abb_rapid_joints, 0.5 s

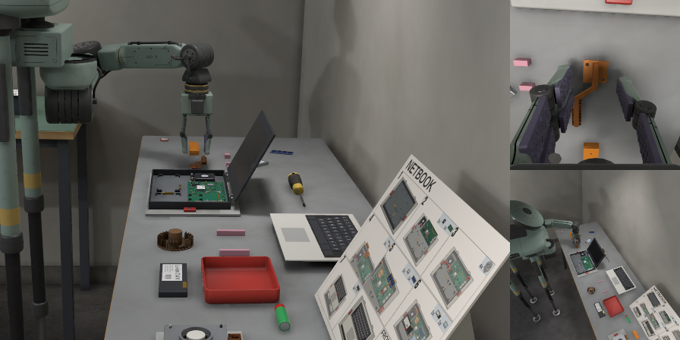R joints -95 96 76 131 -103 -96 50, 536 170 64, 0 0 -100, -100 -5 0, 46. Torso joints 598. Base. Camera 486 -1881 592, 10 96 -28, 99 -9 4
MoveAbsJ [-94.9,96.1,76.5,130.6,-103.3,-96.0,50.1], vmax, fine, tool0;
g_MoveTo 45.9;
Set_torso [598.3];
Set_base [0.0,0.0,0.0];

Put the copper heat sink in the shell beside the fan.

MoveAbsJ [-95.2,94.9,77.4,131.1,-102.3,-95.9,53.5], vmax, fine, tool0;
g_MoveTo 41.9;
Set_base [0.1,0.1,0.0];
